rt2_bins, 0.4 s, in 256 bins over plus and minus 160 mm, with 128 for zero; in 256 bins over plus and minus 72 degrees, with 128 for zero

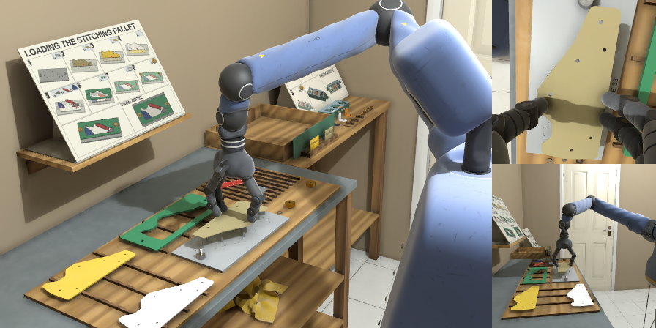R 693 -281 78, 1 0 -100, 100 4 1, 71, tips 0 -47 176, 15 47 178, -15 46 178. Base. Camera -132 906 826, 51 -77 -39, -84 -54 -3

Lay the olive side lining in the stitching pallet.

0 128 128 126 128 128 125 161 128 128 128 128 128 128 128 128 128 128 128 128
